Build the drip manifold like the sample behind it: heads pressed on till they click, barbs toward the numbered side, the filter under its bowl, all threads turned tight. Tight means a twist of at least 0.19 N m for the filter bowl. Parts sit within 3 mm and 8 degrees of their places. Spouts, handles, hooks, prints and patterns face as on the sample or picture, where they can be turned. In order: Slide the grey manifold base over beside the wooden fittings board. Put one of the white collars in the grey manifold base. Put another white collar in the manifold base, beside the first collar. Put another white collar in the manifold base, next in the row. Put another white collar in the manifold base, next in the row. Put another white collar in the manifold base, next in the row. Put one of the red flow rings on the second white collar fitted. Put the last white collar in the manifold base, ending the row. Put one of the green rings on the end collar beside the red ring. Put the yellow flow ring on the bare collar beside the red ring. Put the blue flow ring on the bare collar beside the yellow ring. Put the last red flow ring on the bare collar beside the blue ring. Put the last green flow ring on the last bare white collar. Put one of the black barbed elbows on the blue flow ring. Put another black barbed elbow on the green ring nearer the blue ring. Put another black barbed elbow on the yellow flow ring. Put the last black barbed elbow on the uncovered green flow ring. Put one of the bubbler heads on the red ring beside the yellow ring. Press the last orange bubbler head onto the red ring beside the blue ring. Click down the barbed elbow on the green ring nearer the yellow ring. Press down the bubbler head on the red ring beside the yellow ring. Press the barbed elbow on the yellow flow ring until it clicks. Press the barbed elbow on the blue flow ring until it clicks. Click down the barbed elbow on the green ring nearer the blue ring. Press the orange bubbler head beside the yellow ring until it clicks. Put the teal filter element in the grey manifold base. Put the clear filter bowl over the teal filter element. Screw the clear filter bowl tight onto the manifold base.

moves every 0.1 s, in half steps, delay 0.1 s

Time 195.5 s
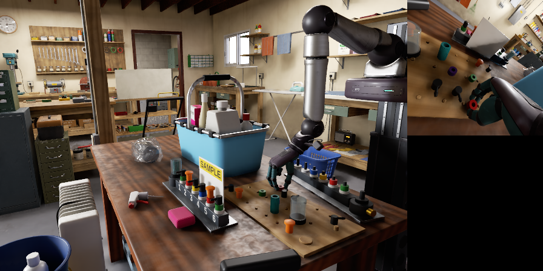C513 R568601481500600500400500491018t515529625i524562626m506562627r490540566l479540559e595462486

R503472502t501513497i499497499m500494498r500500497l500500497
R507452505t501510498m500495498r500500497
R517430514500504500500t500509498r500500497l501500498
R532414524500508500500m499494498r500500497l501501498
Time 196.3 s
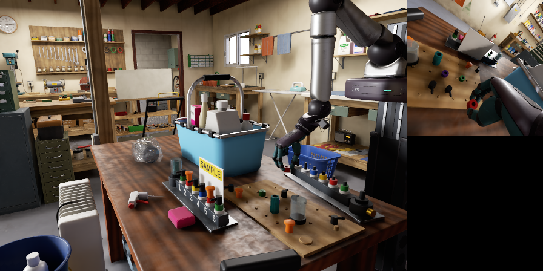C513 R576583487500600500400500497017t515531624i524562626m506562626r490540560l479540554e601443489

R589454571500520500500i499495498m500493497r500501498l500500498
R585468566500520500500r499501498l500501498
R572482554500516500500
R555492543500512500500r500501499
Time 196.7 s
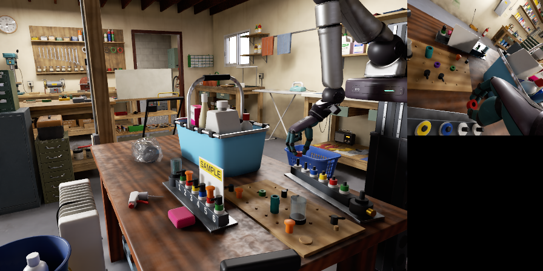C513 R590574499500600500400500509016t515531625i524562625m506562626r490541557l479541552e603436494

R537498531500508500500
R524502519
R512508511
R507514505501502498500
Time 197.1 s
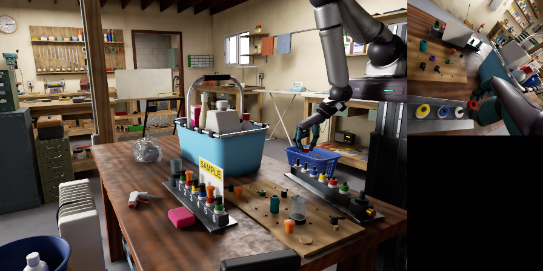C513 R597573504500600500401500514016t515531625i524562625m506562626r490542556l478542551e602438496

R503520502
R502522501
R502516501
R502510501
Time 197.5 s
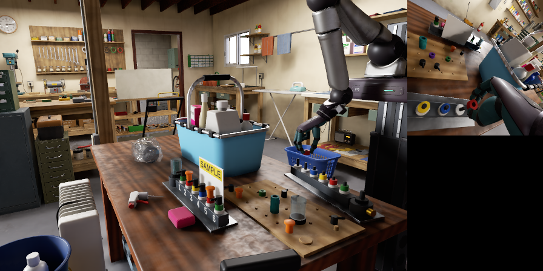C513 R599576505500600500401500516016t515531625i524562625m506562626r490542556l479542551e600441495

hold
hold
hold
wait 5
R501508503
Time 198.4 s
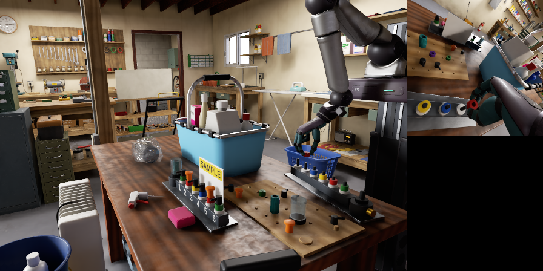C513 R599577505500600500401500516016t515531625i524562625m506562626r490542556l479542551e599443495

R501518503
R501526503
R502530501
R502528501
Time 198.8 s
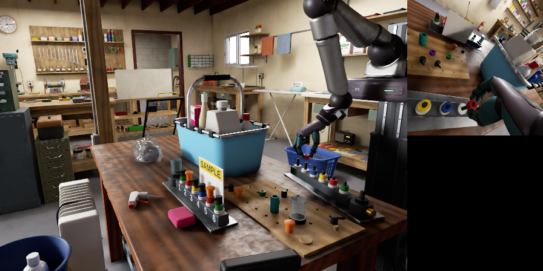C513 R598580505500600500401500515016t515531625i524562625m506562626r490542556l479542551e598446495

R502524501
R502520501
R502522501
R502528501
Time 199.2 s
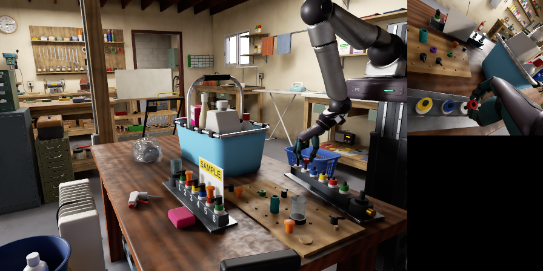C513 R598584505500600500401500515016t515531625i524562625m506562626r490542556l479542551e595451494

R502532501
R501530503
R501522503
R501514503499500502500
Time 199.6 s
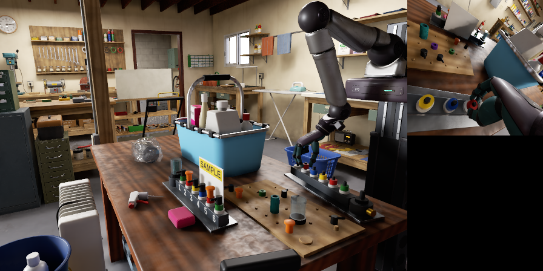C513 R599590505501600500401500516016t515531625i524562625m506562626r490542556l479542551e593457493

hold
R502502501
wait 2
R502498501t500507498i500498499m500497499
Rt501500500i500500501m500499500
Rt500498500i500502500m500502500
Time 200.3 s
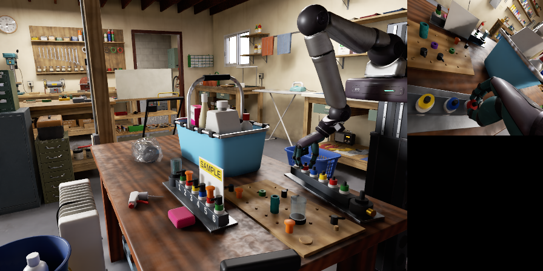C513 R598591505500600500401500516017t515530625i524562625m506562626r490542556l479542551e593460493

R502498501t500496500i500504500m500504500
R502492501t500493500i500508500m500508500r500499502l500499501
R500486500t500495500i500506500m500507500r500497503l501497503
R492470494500498500500i500503500m500504500r500499506l500498505
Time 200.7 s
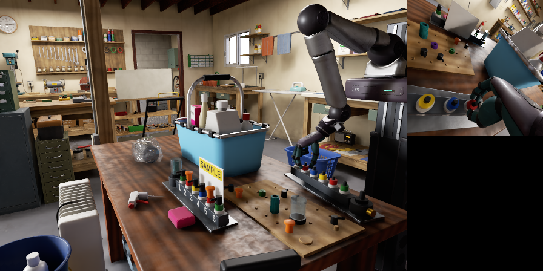C513 R598590505500600500401500515026t515526625i524567625m506566626r490542557l478541551e593459493

R482456488500496500500r500500504
R461448476500494500500t500501500r500499503l500500502
R441450462500492500500r500500502l501500502
R420462447500488500500r500500502
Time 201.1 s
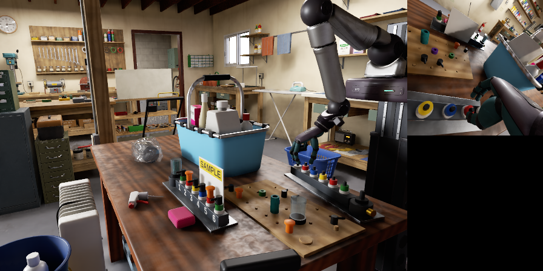C513 R596584503500600500401500514032t515523625i524570625m506570626r491540562l478539556e596450493

R405474437500484500500r500500502l500500502
R394486432500484500500r500500502l500500502
R389492428500484500500
R390496427500484500500
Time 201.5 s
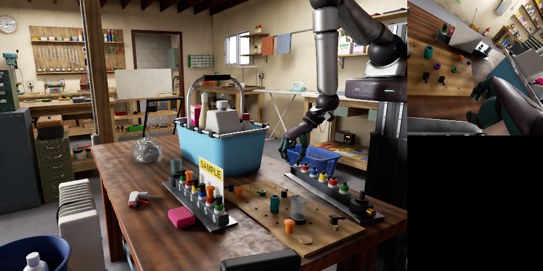C513 R583580494500600500400500507031t515524625i524570625m506570626r491540564l479539558e602440491

R392498428499482502500
R402498435499484502500
R410500443499486502500
R428506453500488500500
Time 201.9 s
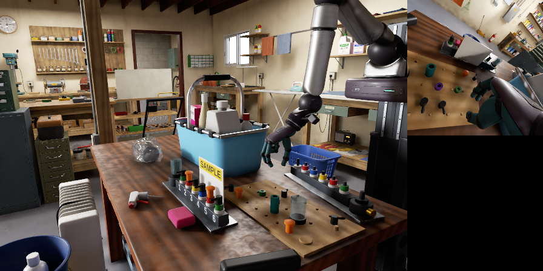C513 R562579481500600500400500496031t515524625i524570625m506570626r491540565l479539559e603441487

R445518464500492500500
R463534477500494500500
R479548485
R490556493
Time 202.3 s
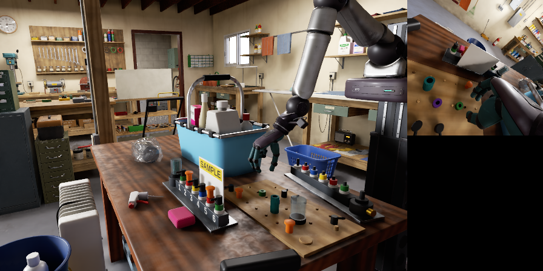C513 R551582473501600500400501490031t515524625i524570625m506570626r491540565l479539559e602446484

R497556498
R501548503
R501536503
R501524503
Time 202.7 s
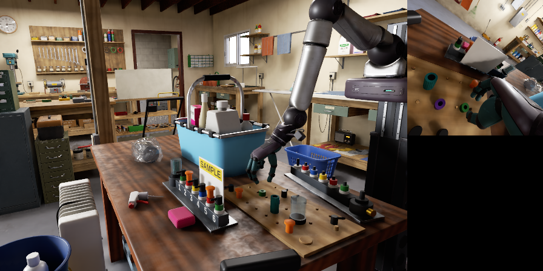C513 R549592472501600500401501489031t515524625i524570625m506570626r491540565l479539559e598455483

hold
hold
R502500501
hold
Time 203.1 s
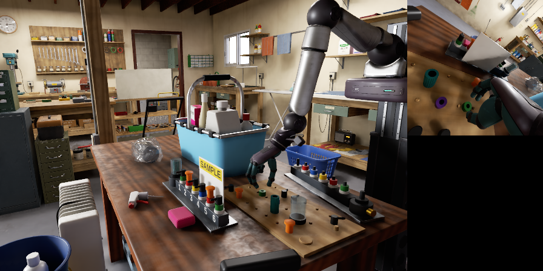C513 R549595472500600500401500489031t515524625i524570625m506570626r491540565l479539559e597458483

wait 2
R503506499
R503514499
R503522499
R503524499
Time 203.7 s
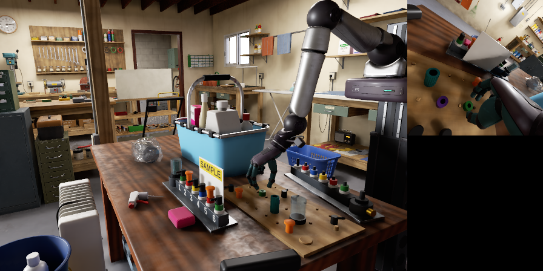C513 R550596472500600500401500489031t515524625i524570625m506570626r491540565l479539559e597459483

R502524501
R502520501
hold
hold
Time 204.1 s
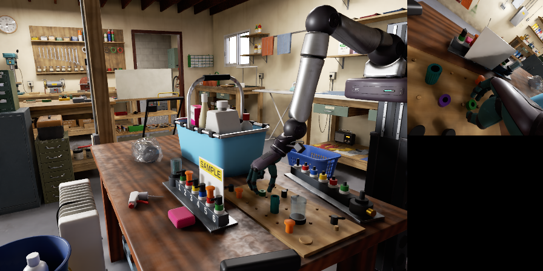C513 R550600472500600500401500489031t515524625i524570625m506570626r491540565l479539559e596463483

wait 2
R500500500t500506499i500495500m500494499
R500502500
Rt500505500i500495500m500494500
Rt500503500i500495500m500495500
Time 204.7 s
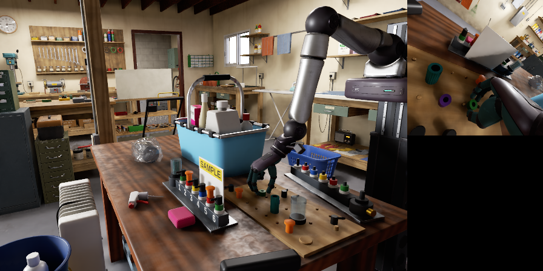C513 R550601472500600500401500489023t515528624i524566625m506566625r491540565l479539559e596463483

Rt500498500i500495500m501500500
Ri500495500m500501500
R501496503t500503499i500499499m500498499
R501488503t501510498i499499499m500495499r499500499l500500499
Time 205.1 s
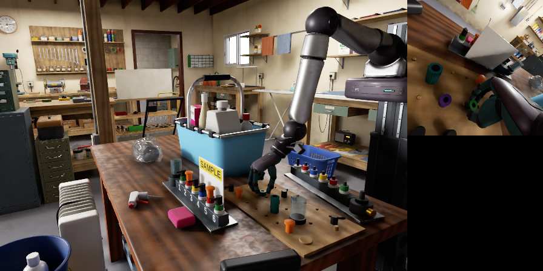C513 R549601472500600500401500489021t515527624i524561626m506564625r491540565l479539559e596464483

R502470504r500500497l501500497
R507450507500502500500t500506499m500497499r500500497
R517428517500508500500t500506499i500497499m500496498r500500497l501500497
R530412530500514500500t500507498m499495498r500500497
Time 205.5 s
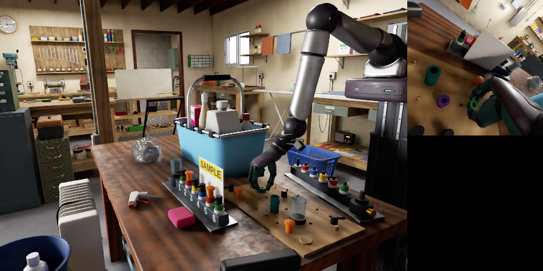C513 R550597472500600500401500490018t515530624i524562625m507563626r490540563l479539557e597460483

R549406548500522500500r500500497l500500498e536406511
R565412564500530500500t500509498i499497499r500500497l500500498
R579424579500538500500t500510498i499496499m500494498l500501498
R588438587500542500500t500510497r500501498l500501498
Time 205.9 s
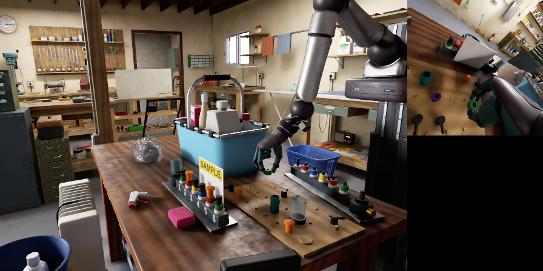C513 R557582479500600500400500501017t516530624i524561625m506563625r491540560l479539554e603444484

R593456594500544500500
R597472596500546500500m500493497r499501499l500501499
R596484598501546498500
R595492595501546498500r500501499l500501499
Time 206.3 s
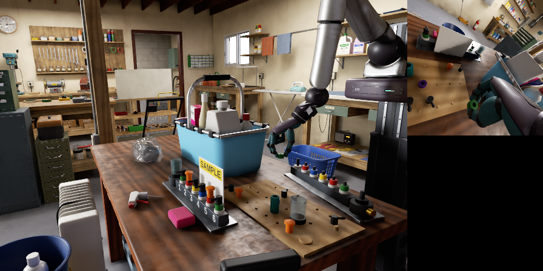C513 R572573494500600500404500526017t516531624i524561625m506563625r490541558l479540552e608435487

R590496591501542498500
R582500581500538500500
R569500569500532500500r499501499
R554500552500526500500
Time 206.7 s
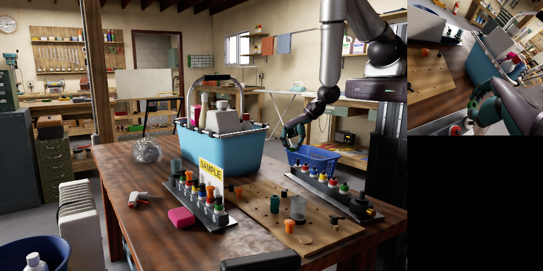C513 R587572509500600500413500550017t515531624i524561625m506563625r490541557l478541551e607434490

R537500538500518500500
R523502523500512500500
R513508514
R505514506501502498500
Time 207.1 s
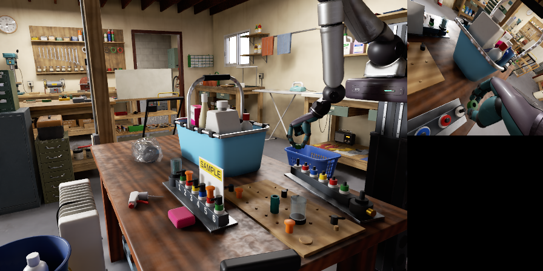C513 R594573517500600500420500560017t516531624i524561625m506563625r490542556l478541551e605435492

R503520502
R502520501
R502516501
R501510503
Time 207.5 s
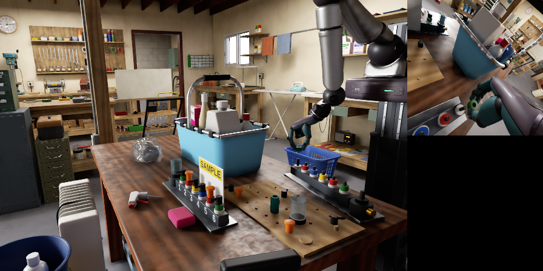C513 R595576517501600500421500561017t516531624i524561625m506563625r490542556l478541551e603439491

hold
R502502501
hold
hold
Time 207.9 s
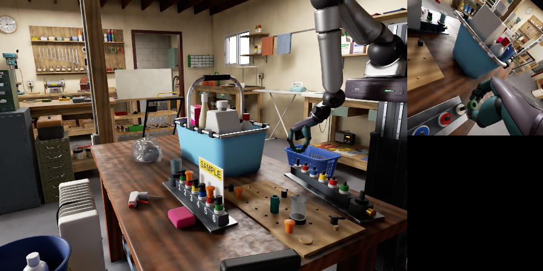C513 R595577517501600500421500561017t516531624i524561625m506563625r490542556l478541551e602440491

hold
hold
R502500501
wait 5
R500508500502500501500
R500518500506500502500
R499526497506500502500
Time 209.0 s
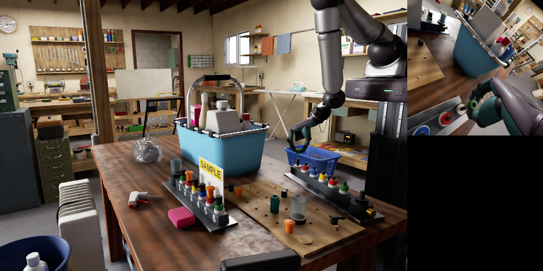C513 R595578517500600501421500561017t516531624i524561625m506563625r490542556l478541551e602441491

R499530497506500502500
R501526498t499510498r500501499
R502522501
R502520501
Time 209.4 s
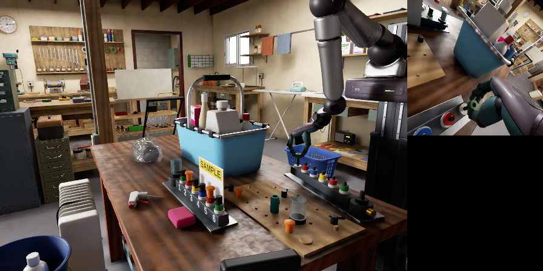C513 R595583517499600504421497561017t515530624i524561625m506563625r490543556l478541551e600447487

R502522501
R502528501
R502532501
R502530501
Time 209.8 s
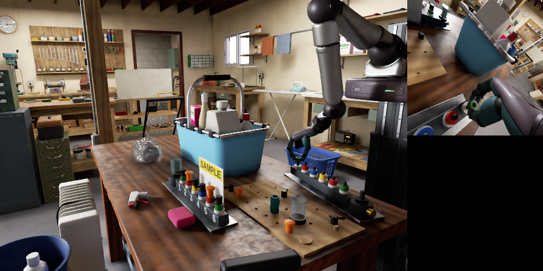C513 R595586517499600504421497561017t515530624i524561625m506563625r490543556l478541551e598452487

R502524501
R502514501
hold
hold
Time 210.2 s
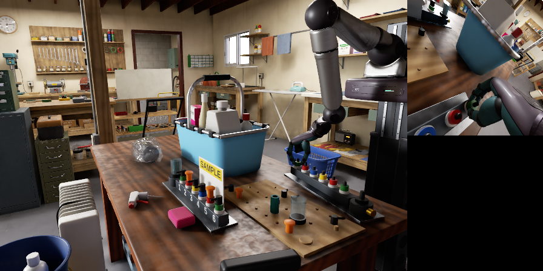C513 R595591517499600504421497561017t515531624i524561625m506563625r490543556l478541551e597457486

hold
Rt500505499i500499500m500496499
R501498503t501500500i500499500m500499500
Rt500498500i500502500m500502500
Rt500496500i500504500m500504500
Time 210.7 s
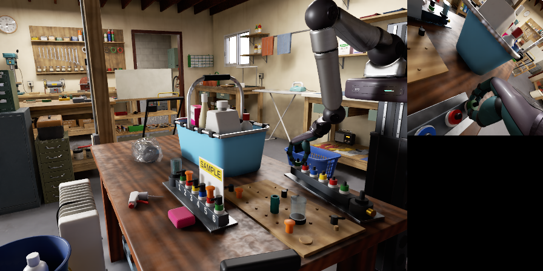C513 R595591517499600504421497561018t515530624i524561625m506564626r490543556l478541551e597457486

R502496501t500495500i500507500m500506500r500499502l500499502
R502490501i500506500r500498506l501497503
R502474501m500502500r500498506l501498505
R502456501r500498504
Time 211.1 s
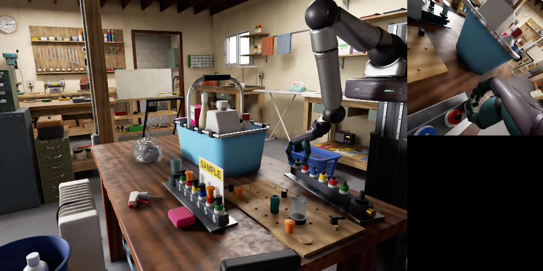C513 R595590517499600504421497561029t515525625i524568625m506569626r490541558l478540553e597456486

R502436501498500499500r500499503l500500502
R501424503496500499500r500500502l500500502
R501418503r500500502
R502420504496500499500r500500502l501500502
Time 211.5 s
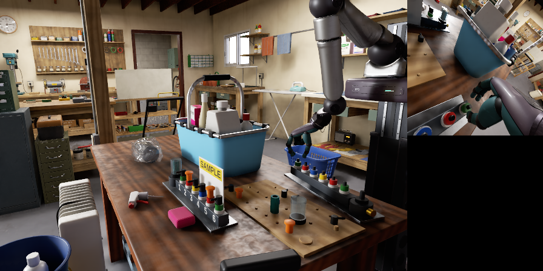C513 R595581517500600503421498561030t515524625i524569625m506570626r490540563l478539557e601445488

R502428501r500500502
R502440501497500501500l500500502
R502458501497500501500
R501472503
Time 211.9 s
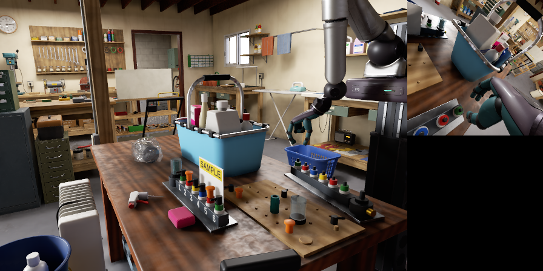C513 R595568517500600501421499561031t515524625i524569625m506570626r490540566l479539559e609431491

R501486503498500499500
hold
hold
R502498501
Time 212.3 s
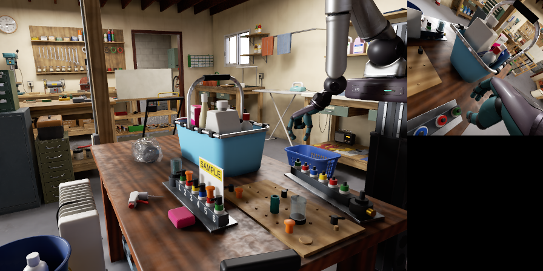C513 R595565517500600500421500561031t515524625i524569625m506570626r490540566l478539560e612427492

hold
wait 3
R497502493498496499500
R486508471497484498500
R474518436493468495500
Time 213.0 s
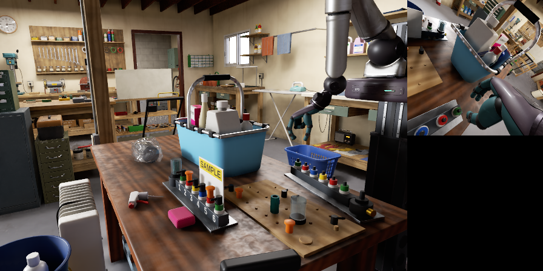C513 R595565516501600500420501560031t515524625i524569625m506570626r490540566l478539560e612426492

R464526397490450493500
R457532361487432494500
R460534329486416493500
R466534306487402494500e491528474
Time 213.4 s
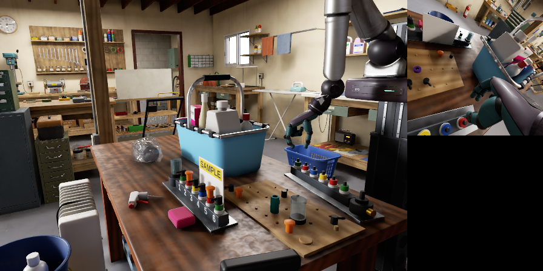C513 R588570497505600495406507533031t515524625i524569625m506570626r490540566l478539560e611428490

R479528291488392496500e493530468
R494524287491388499500
R507516293494388505500
R515510309496392509500
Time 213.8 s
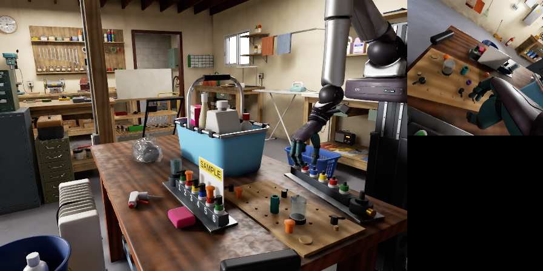C513 R585575462512599495405510471031t515524625i524569625m506570626r490540566l478539560e610433485

R522504331498400513500e495532472
R523502358499412516500e497528473
R522500384499426516500e497526476
R519498413498444513500e496520485
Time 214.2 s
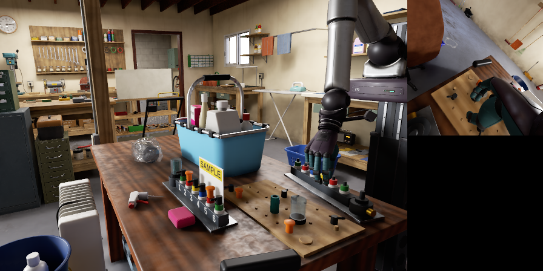C513 R588576434505600500435504424031t515524625i524569625m506570626r490540566l478539560e610438479

R511498445499462509500e496514492
R508498471
hold
R501498498499498502500
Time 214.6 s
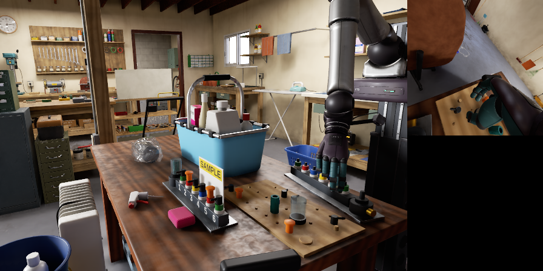C513 R590576424501600501453501412031t515524625i524569625m506570626r490540566l478539560e609441477

hold
hold
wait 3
R499496504
hold
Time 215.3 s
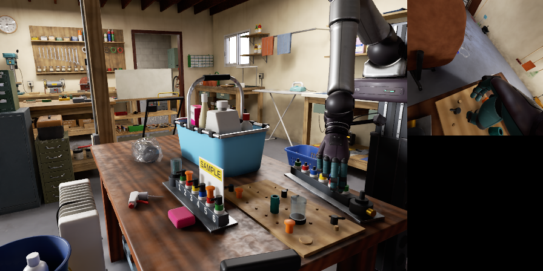C513 R590576424500600500453500412031t515524625i524569625m506570626r490540566l478539560e610441476

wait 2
Rt500502500i500499500m500498500
Rt500504499m500498499
R501502503t501509498i499497499m500496498r500501498l501501498
R501510503t500502500i499500500m500499500r500501500l501500500
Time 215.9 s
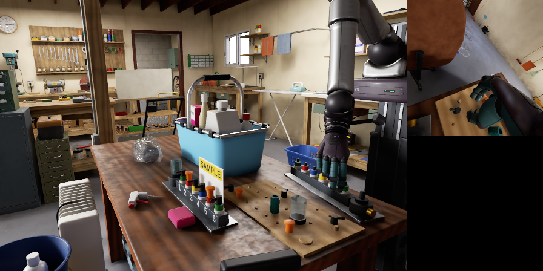C513 R590576424500600500453500412028t515526624i524568625m506568625r490540566l478539560e610441477

R501526503t500504500i500499500m500498500r500500499l500500499
R501542503t500506498i500497499m500496499r500500497l500500497
R502554504t500497500i501500500m500501500r500500501l500500501
R502558501t500494501
